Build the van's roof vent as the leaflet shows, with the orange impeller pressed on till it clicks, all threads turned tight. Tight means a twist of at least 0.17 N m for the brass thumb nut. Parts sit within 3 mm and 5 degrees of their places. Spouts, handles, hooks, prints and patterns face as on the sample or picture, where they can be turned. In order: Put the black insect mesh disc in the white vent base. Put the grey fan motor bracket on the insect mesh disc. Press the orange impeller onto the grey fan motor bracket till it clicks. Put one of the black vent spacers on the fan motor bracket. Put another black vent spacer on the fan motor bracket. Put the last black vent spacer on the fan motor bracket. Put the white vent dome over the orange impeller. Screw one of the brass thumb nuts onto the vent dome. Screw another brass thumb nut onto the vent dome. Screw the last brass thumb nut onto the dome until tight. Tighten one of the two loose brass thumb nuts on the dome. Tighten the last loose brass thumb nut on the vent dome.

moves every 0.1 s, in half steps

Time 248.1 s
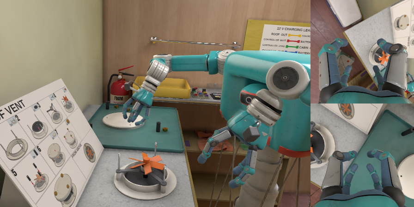C517 R483581468457587477517533593036t500475623i524500623m500525623r475500623e514536552 L541563361455589504416459466090t500552624i551500623m500449623r449500623e622531318

R467500615497528500500
R466500613500528500500
R466502613500530500500
R466502613500530500500
R466502613500528500500
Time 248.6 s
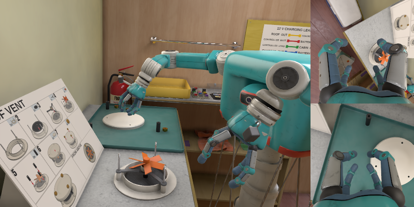C517 R474582499452587488541535584036t500475623i524500623m500525623r475500623e524533573 L541563361455589504416459466090t500552624i551500623m500449623r449500623e622531318

R466502613500528500500
R466504616500530500500
R466504613500530500500
R466504613499530499500
R466506613497528500500
